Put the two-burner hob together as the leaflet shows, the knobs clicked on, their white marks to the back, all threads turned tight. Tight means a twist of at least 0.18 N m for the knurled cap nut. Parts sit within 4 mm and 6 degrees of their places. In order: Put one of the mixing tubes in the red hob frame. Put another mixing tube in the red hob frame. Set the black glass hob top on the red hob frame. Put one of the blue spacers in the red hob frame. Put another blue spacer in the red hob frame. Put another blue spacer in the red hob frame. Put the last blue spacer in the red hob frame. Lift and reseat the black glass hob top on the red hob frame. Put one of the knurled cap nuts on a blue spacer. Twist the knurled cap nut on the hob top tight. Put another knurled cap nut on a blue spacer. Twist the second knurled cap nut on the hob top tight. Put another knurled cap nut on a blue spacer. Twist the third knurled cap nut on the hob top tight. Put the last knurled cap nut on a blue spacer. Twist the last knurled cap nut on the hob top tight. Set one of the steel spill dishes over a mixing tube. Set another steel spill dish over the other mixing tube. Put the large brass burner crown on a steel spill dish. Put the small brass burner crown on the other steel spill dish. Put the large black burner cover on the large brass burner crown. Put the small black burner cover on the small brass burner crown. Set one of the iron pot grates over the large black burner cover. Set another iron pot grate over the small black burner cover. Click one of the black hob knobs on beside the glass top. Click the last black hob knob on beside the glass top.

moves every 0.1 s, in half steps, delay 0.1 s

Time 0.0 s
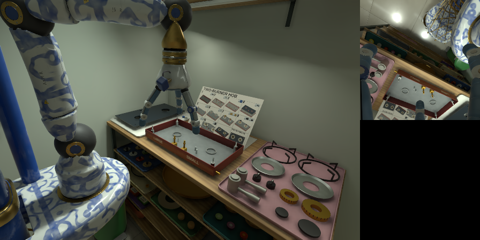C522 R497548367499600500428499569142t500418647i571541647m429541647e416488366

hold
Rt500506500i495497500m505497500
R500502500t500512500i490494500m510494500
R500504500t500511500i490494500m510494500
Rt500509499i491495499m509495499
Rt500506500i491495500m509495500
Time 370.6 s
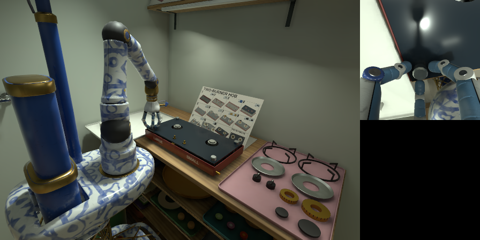C522 R466610491500600500501500400034t500475646i522512646m478512646e443495432

R500500500500454500500
R501500498500412497500
R500500500500396497500
R500500500500394500500
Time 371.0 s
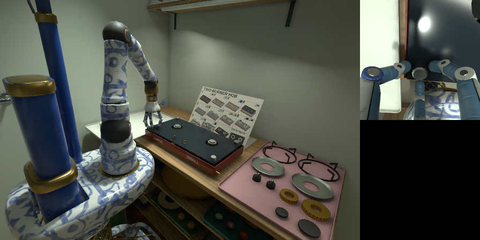C522 R466610491500600500562500422035t500475646i522513646m478512646e444495431

R500500500500392500500
R500500500498392499500
R500498500498392499500
R502498501499392502500
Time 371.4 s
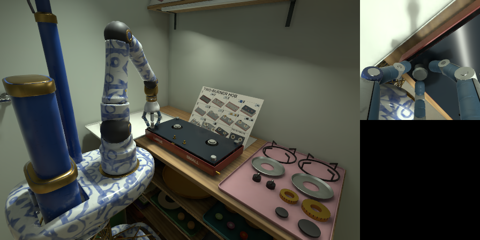C522 R466610491501600500599499483035t500475646i522513646m478512646e445495431

R501500498500392500500
R500500500498392499500
R500500500498390499500
R500500500500392500500
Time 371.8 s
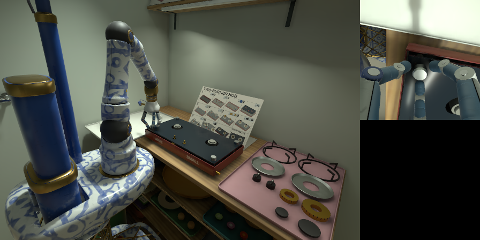C522 R466610491500600500578500563035t500475646i522513646m478512646e447495430

R500500500500394500500
R500498500498392499500
R500498500498392499500
R500500500498392499500
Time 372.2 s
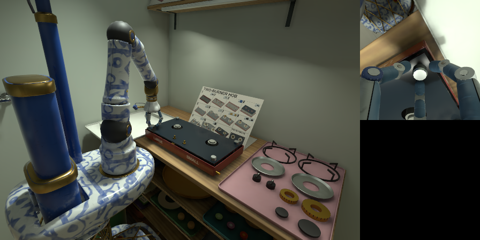C522 R466610491500600500496500600035t500475646i522513646m478512646e448495430

R500500500498392499500
R502500501498392499500
R500500500498392499500e499500502
R500500500498392499500
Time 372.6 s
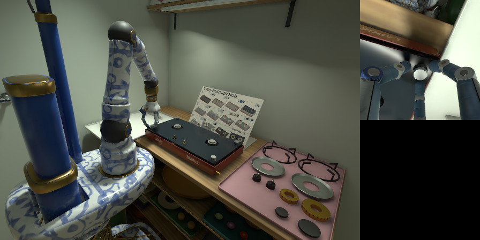C522 R466610491500600500423500564035t500475646i522513646m478512646e449495430

R500500500498392499500
R501498498498392499500
R500498500498392499500
R500500500498392499500
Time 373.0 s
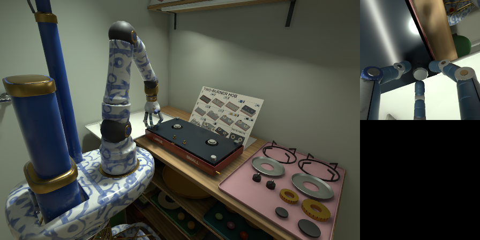C522 R466610491501600500400501496035t500475646i522513646m478512646e450495430

R500500500497392500500
R500500500499394502500t500502500i498499500m502499500
R500500500500392500500t500508500i493496500m507497500
R501500498498398499500t500511500i490494500m510495500
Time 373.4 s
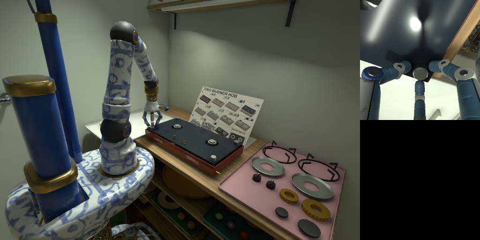C522 R466610491500600500436500423030t500477646i520512647m480512646e451495429

R501500498498440499500t500511500i490494500m510495500
R500500500500480500500t500502499i496498498m503498498
Rt500505496i492495494m510495494
Rt500510493i486491490m516491490
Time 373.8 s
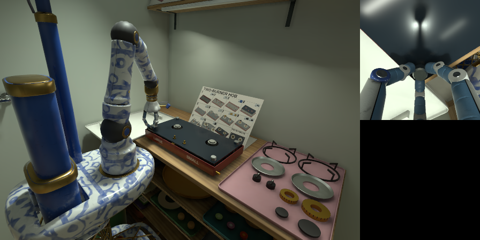C522 R466610491500600500459500409021t500482646i516509647m483509647e452495429

Rt500511494
hold
R500496500500508500500i486493492m515492492
R500496500502546501500
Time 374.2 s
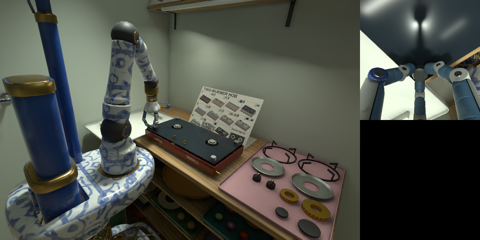C522 R466610491500600500457500410019t500483645i515508646m484509646e452495429

R500498500502588501500
R500496500502606501500
R500496500500608500500
R500496500500608500500
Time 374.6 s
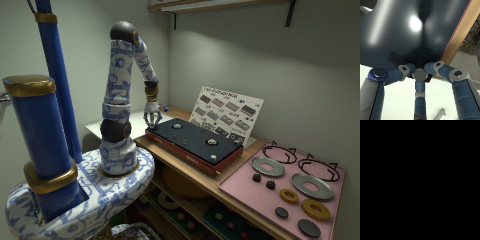C522 R466610491500600500407500463019t500483645i516508646m484510646e451495430

R500496500501608498500
R500496500503608500500
R499496502502608501500i485495492m513490491
R500496500502608501500
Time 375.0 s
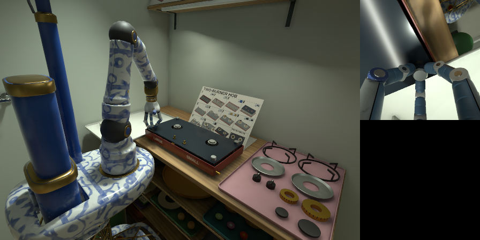C522 R466610491500600500410500544019t500483645i516508646m485509646e450495430

R502496501502608501500
R502496501502608501500
R502496501502608501500e488500503
R502496501502608501500
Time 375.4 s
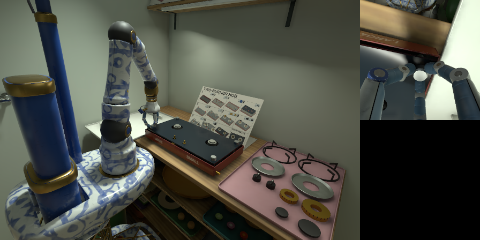C522 R465610491500600500482500598019t500483645i515508646m484509646e448495430

R502496501500610500500
R502496501500608500500
R502496501503608500500
R503496500503608500500
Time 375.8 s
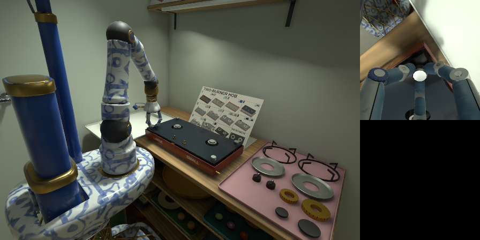C522 R466610491500600500553500585019t500482645i515508645m484509646e447495431

R501496498502608501500
R501496498502608501500
R501496498500608500500
R501496498500608500500
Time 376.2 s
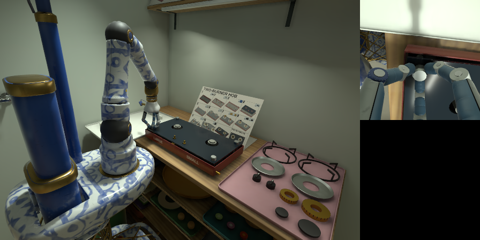C522 R466610491500600500600500507019t500483645i515508645m484509645e446495431

R501496498500608500500
R501496498500608500500
R501496498500608500500
R500496497503608500500
